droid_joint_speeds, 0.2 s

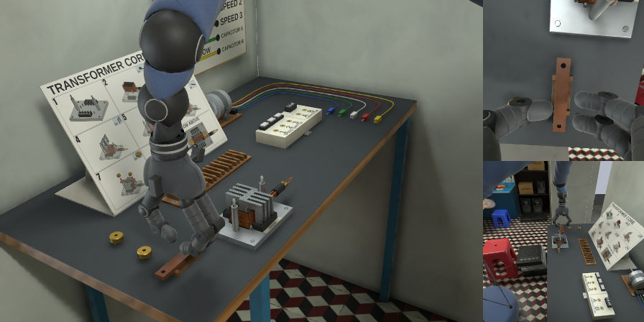R joints -43 136 18 115 -46 15 23, 668 -440 866, 0 1 -100, -55 84 1, 24, tips 0 -24 159, 15 22 161, -15 22 160. Torso joints 620. Camera 833 262 1390, -34 -82 -46, -92 40 -5

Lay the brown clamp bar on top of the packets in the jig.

[-0.01, 0.00, 0.00, 0.00, 0.00, 0.00, 0.00, 0.84, 0.000, 0.000, 0.000, 0.000, 0.000, 0.000, 0.000, 0.000, 0.000, 0.000]
